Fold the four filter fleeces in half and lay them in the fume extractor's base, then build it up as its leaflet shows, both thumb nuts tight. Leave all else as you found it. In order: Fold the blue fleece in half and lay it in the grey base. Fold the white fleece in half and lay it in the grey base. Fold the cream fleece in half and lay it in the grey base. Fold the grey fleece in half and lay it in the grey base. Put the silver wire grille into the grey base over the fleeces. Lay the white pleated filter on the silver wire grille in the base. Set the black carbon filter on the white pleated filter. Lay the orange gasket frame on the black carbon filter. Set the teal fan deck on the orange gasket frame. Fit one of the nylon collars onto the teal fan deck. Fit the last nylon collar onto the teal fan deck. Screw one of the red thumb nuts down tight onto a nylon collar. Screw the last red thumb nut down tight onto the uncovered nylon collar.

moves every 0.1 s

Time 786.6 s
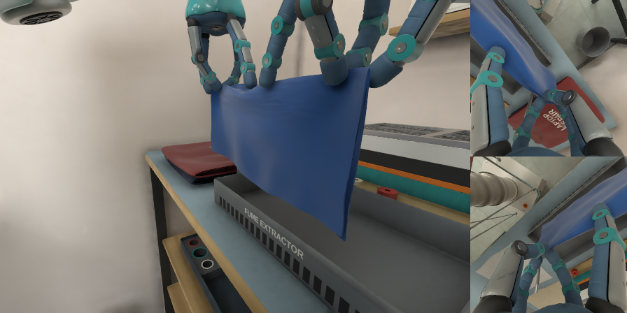C515 R522493293500600500581500559000t500492621i576500622m500503618r478500623e580441249 L495492337500600499420500440000t500499621i576500622m500486621r477500624e426457341 E539515

hold
hold
hold
hold
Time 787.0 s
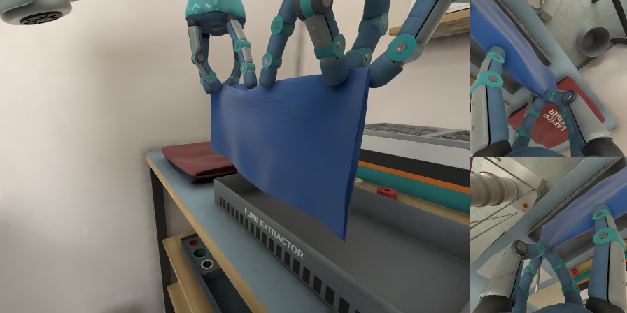C515 R522493293500600500581500559000t500492621i576500622m500503618r478500623e580441249 L495492337500600499420500440000t500499621i576500622m500486621r477500624e426457341 E539515

hold
hold
hold
hold
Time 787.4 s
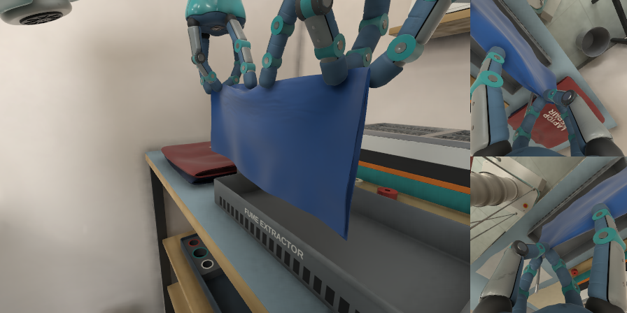C515 R522493293500600500581500559000t500492621i576500622m500503618r478500623e580441249 L495492337500600499420500440000t500499621i576500622m500486621r477500624e426457341 E539515

hold
hold
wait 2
R500499498 L500499498
R502500497 L502500497
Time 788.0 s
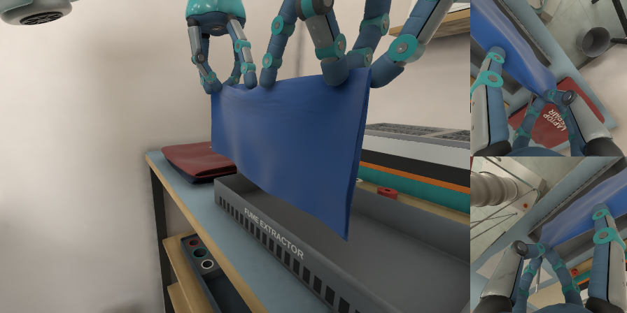C515 R522493292500600500581500559000t500492621i576500622m500503618r478500623e580441249 L496492337500600499420500440000t500499621i576500622m500486621r477500624e426457341 E539515

R504501496 L503501496
R505502496 L503502495
R504502497 L502502495
R503501497 L502502496
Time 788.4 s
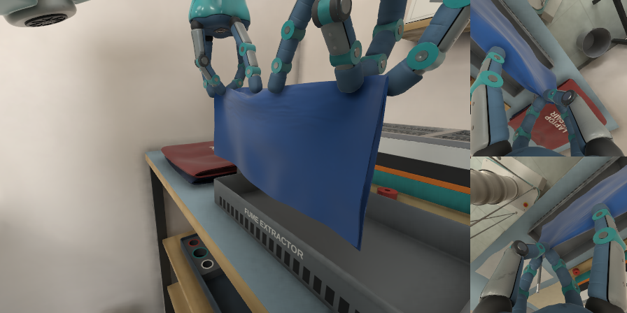C515 R524495291500600500581500559000t500492621i576500622m500503618r478500623e582441248 L497493335500600500420500440000t500499621i576500622m500486621r477500624e427457342 E539515

R503501496 L503501496
R504501496 L503501495
R504501496 L503501495500501500500
R503501496 L503502496
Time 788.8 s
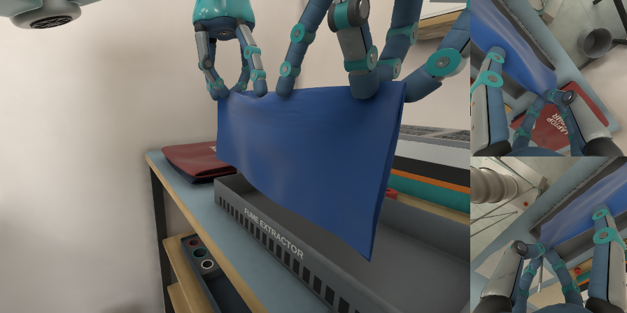C515 R526496290500600500581500559000t500492621i576500622m500503618r478500623e584442247 L499494333500600500419500441000t500499621i576500622m500486621r477500624e429458342 E539515

R503501496 L503502496
R504501496 L503501495
R504501496 L503501495
R504501497 L503501495
